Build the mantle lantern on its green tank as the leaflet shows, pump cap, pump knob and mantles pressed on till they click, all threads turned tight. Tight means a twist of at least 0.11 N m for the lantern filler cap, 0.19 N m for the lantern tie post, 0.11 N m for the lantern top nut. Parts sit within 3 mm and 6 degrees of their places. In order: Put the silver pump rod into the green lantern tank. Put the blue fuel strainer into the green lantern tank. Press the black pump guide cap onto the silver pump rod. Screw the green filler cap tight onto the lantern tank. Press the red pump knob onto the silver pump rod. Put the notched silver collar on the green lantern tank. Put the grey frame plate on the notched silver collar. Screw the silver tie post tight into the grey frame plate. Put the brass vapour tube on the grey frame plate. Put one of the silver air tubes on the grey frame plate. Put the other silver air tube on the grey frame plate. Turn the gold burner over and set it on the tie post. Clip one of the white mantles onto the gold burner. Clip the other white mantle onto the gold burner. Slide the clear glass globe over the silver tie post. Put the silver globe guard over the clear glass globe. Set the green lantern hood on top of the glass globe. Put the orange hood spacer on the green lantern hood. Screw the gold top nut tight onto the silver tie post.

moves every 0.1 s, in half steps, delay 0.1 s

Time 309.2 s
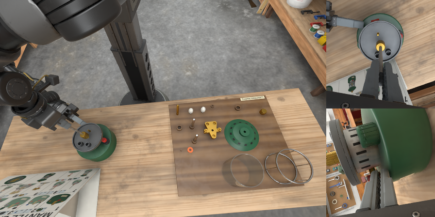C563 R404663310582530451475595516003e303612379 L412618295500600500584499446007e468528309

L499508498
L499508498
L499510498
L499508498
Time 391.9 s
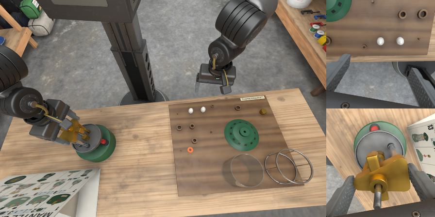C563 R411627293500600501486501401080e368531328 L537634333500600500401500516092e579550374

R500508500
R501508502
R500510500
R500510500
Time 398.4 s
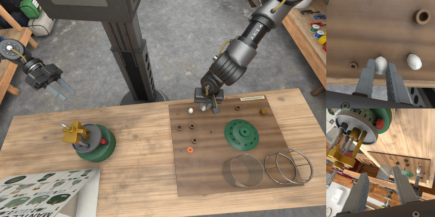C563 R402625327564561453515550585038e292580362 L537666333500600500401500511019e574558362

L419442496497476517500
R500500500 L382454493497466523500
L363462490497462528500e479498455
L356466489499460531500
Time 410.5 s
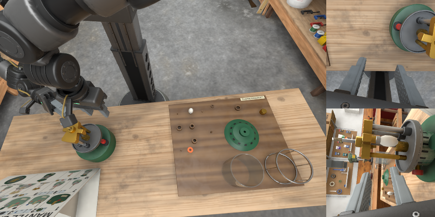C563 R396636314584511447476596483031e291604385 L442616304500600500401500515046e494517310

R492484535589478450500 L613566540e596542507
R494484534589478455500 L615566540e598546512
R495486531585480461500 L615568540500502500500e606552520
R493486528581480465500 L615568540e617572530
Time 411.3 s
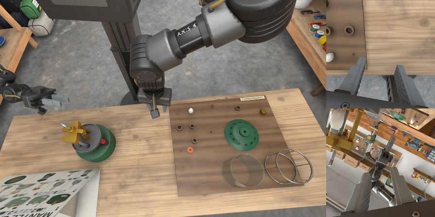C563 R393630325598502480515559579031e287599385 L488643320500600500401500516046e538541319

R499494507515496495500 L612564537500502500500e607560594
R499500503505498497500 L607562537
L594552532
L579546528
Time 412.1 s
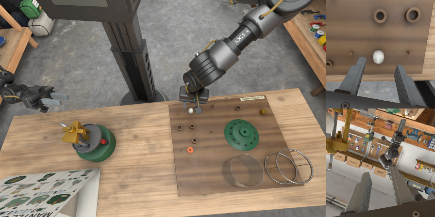C563 R393629326599500483514550586031e287600385 L522663332500600500401500517046e568557349

L500500500
hold
hold
hold
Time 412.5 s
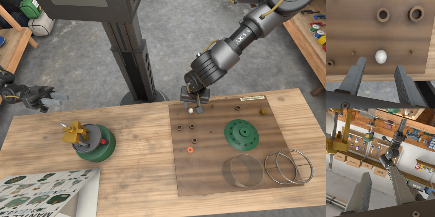C563 R393629326599500483514550586031e287600385 L522663332500600500401500517046e569557351

hold
R501498502
hold
R500498500
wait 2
L500518500500500500490
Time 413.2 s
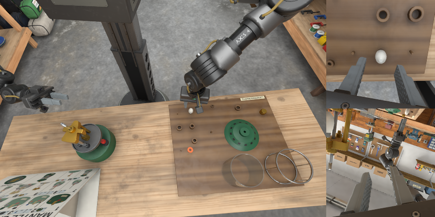C563 R393629326599500483514550586031e287599385 L522663332500600500401500517046e569557350

L498538501
L499548503
L500544500
L500536500
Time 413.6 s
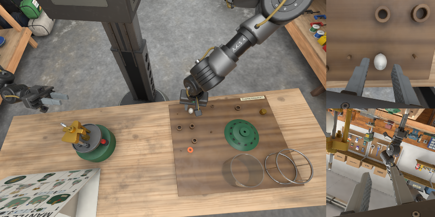C563 R393629326599500483514550586031e287599385 L522670332500600500401500516036e567560348

L500528500
L501516502
hold
hold
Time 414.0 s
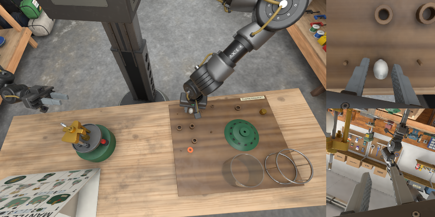C563 R393629326599500483514550586031e287599385 L522675332500600500401500517036e566563347

hold
L500498500500500500464
hold
hold
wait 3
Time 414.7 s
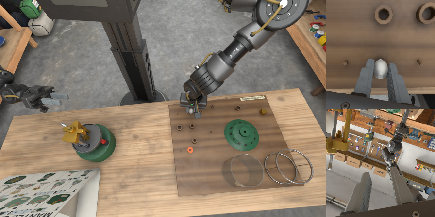C563 R393629326599500483514550586031e287599385 L522675332500600500401500517021e566563347

L500492500
L500478500
L485468500500498504500
L460462499502490514500
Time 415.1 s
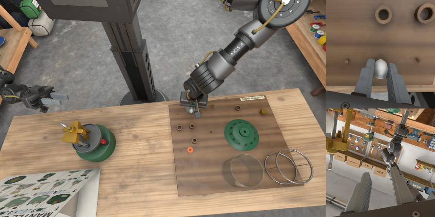C563 R393629326599500483514550586031e287599385 L522672332500600500401500516021e566562348

L428462496507482525500
L394462494511474539500
L371460491515468548500
L358456493519466551500e488504483
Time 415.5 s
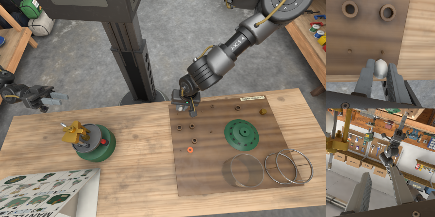C563 R393629326599500483514550586031e287599385 L506665331479598504402479502021e567560348

L355454492522466554500e484508479
L353452493527468554500
L355452492529468553500
L354450490531470552500
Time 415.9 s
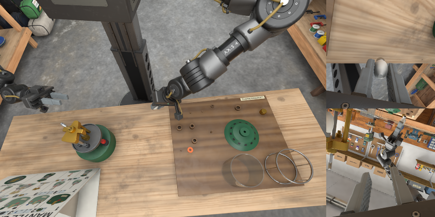C563 R393629326599500483514550586031e287599385 L476655329445583510418449474021e563562344

L357448491535472552500
L357448491538476553500e456552467
L357446491539478552500e449560466
L359448490540480550500e441568468
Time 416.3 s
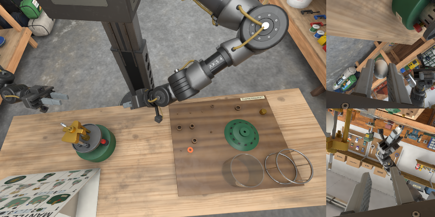C563 R393629326599500483514550586031e287599385 L448645327418555515446434447021e556571338

L363448490542484549500
L375450491541488545500
R511500499 L391456493536490541500
R527500496 L409462493531492534500
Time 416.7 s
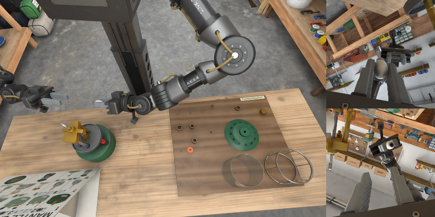C563 R393629326599500483514550586031e287599385 L421635326404521517473440425021e543585332

R540500495 L427472494523496527500
R545500493 L447480496518498520500
R541498492 L468486497512498512500
R531498495 L486494498507498506500
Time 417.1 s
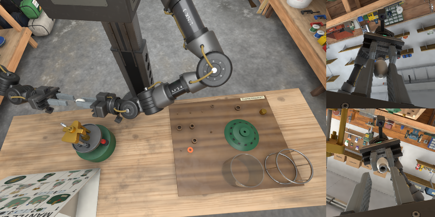C563 R401629325599500484514550586031e291602382 L408629325401502517485449415021e533597331

R519498498
R509500500
hold
hold
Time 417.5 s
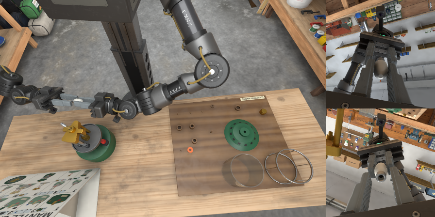C563 R404629325599500483514550586031e293604380 L407629324401500516486450414021e531599331

hold
R500500500
R500500500500500500469
R501500502
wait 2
R500500500
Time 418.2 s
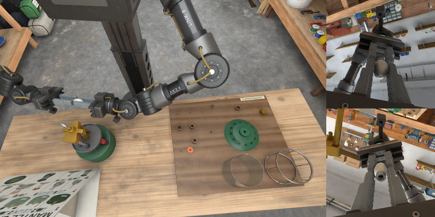C563 R404629325599500483514550586015e293604380 L407629324401500516486450414021e531599331

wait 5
L498500501498500501517
hold
hold
hold
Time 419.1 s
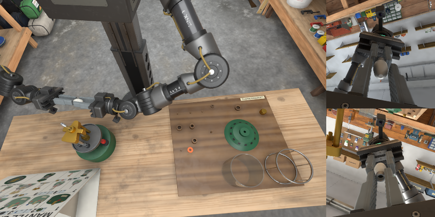C563 R404629325599500483514550586014e293604380 L406629324401500516486450415033e531599331

hold
hold
R503498501502506510500 L500500500499494489500
R504496500504516529500 L500500500496484471500e517466488
R505492502507524543500 L502500499494476459500
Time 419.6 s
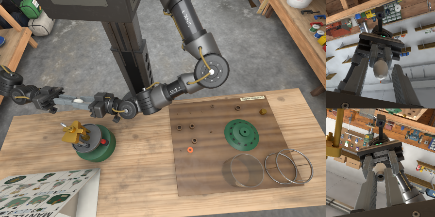C563 R404629325598503482514549586014e293603381 L406629324401502515486450415038e531598331

R504492505508528547500e478458486 L504502498492472453500
R503492505508528547500e489462472 L503504501491472451500
R503494505509528549500 L502502499491474451500
R503494503509528549500 L501504497493474451500
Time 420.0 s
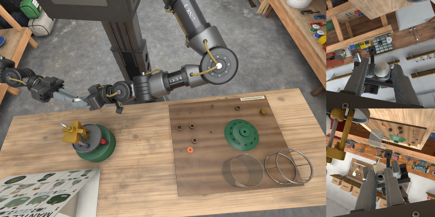C563 R405628325588533466515549586014e289596378 L407629324405532496486450414038e534590327

R505496502509528549500 L502504495493472451500
R502496499505522540500 L502502495493476461500
R500496496501512522500 L502500495495488480500
hold
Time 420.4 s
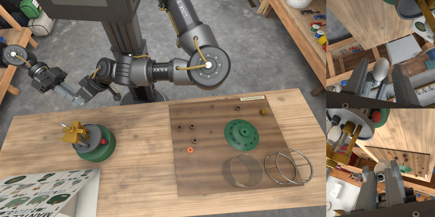C563 R406627326566559454515550586014e295588363 L407630324422559479486450414038e523581317

R501500502 L501500502499500498500
hold
hold
hold
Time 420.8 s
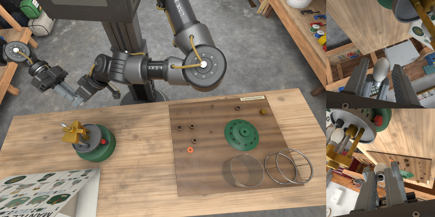C563 R406626326564561453515550585014e297586360 L407630324424561477486450415038e521579316

hold
L500500500500500500462
L500500500
Le498492496
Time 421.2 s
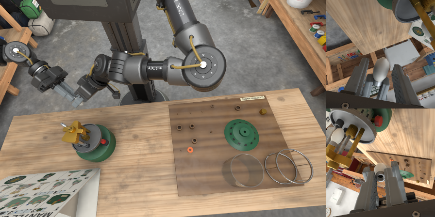C563 R406626326564561453515550585014e297586360 L407630323424561477486450415034e521579316

hold
hold
hold
hold
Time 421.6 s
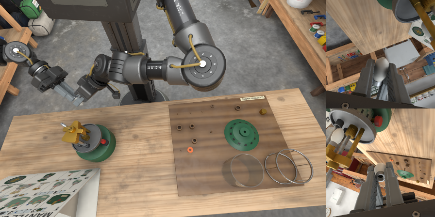C563 R406626326564561453515550586014e297586360 L407630323424561477486450415021e521578315

hold
hold
hold
hold
R500500500500500500532
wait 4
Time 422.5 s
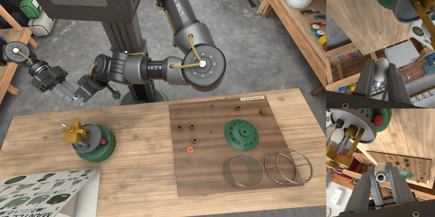C563 R406626326564561453515550585040e297586360 L407630323424561477486450415021e521578315

hold
R496498502
R485484511
R475468518499498503500
R483458506496490515500
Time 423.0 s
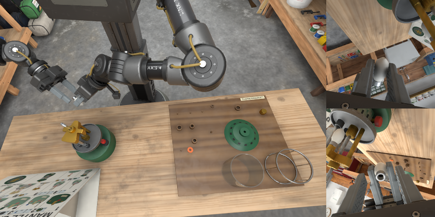C563 R405625327564561453515550586046e295585361 L407630323424561477486450415021e521578315

R496456482495480531500 L502500499501498502500
R509464458492468545500 L511504491502492508500
R517476441491456557500 L524508480506482517500
R521482440493450561500e599374415 L537512470509474529500
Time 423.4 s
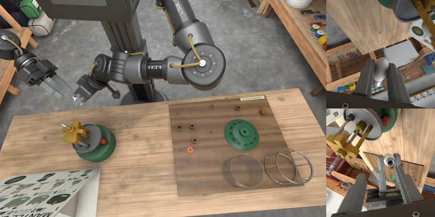C563 R403617324558570459494554584046e300566348 L407630323424560476488450414021e522580317

R519480441494446560500 L543514465511468539500
R516478444498444558500 L550516460513466547500e579580605
R515476442501440555500 L555516453513464553500
R515478442506438550500 L559520451515466557500
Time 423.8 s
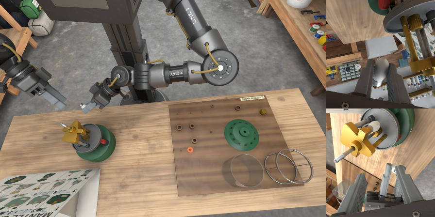C563 R407614312537589473444545570046e321543335 L415633316417543464517459411021e537595332

R516482444510438546500e627414479 L558522454516472559500
R516480444513438542500e634416489 L554516455515478557500
R513482448513442538500e638432498 L547516459515484552500
R510504460513454527500e619470500 L519522460512488541500
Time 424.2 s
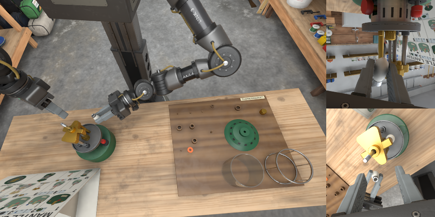C563 R410609300514599491409516538046e346526330 L427637307414514451547482413021e545604348

R506528471511466519500 L490526458509492529500
R501552482 L462524460506496517500
R497564493502494504500 L449518462
R496562500 L450512468
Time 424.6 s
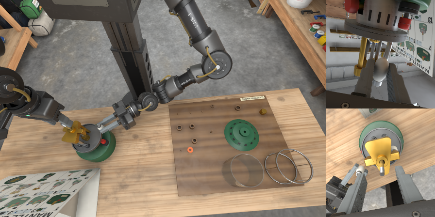C563 R412614294500600500401500514046e365525330 L427641298416498446554499416021e539612350

R498552501 L460506475
R501538502 L473500484
R503526501 L482498490
R501514502 L489500494
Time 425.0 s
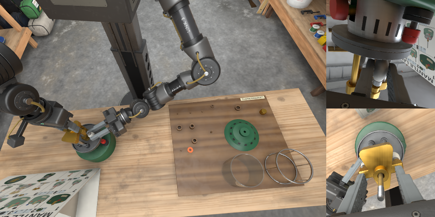C563 R412625294500600500401500514046e366532328 L418643293416498446554500416021e531616347

L495500498
hold
hold
hold
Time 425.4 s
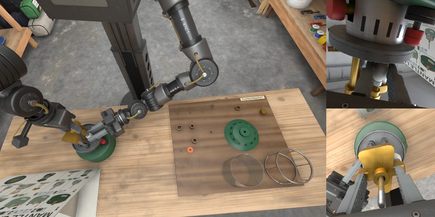C563 R412627294500600500401500514046e366534328 L417643292416498446554500416021e529616346

hold
R500502500 L502498499
R498504501 L499496498
R498508501 L499492498
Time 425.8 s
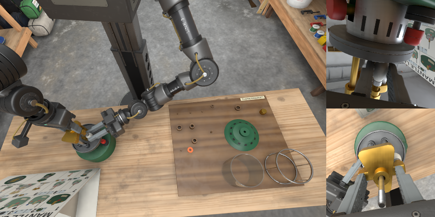C563 R412627294500600500401500514046e366534328 L417643292416498446554500416021e530616346

R500508500 L500492500
R500508500500502500500 L500492500e501492493
R500512500 L500492500
R500514500 L499490498
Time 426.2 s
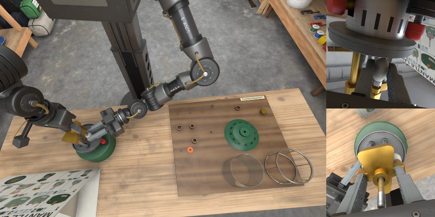C563 R412627294500600500401500514046e366534328 L417641292416499446554500416021e530615346

R498516501500500500500 L500490500
L500492500
L499492498
R499518498 L499488498
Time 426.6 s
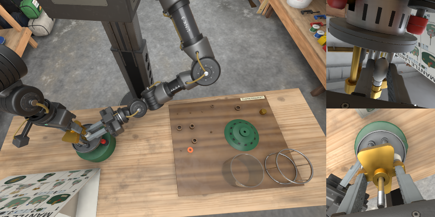C563 R412627294500600500401500514046e366534328 L417640292416499446554499416021e531614345

L499484498
hold
R498516501
R498512501 L496492502
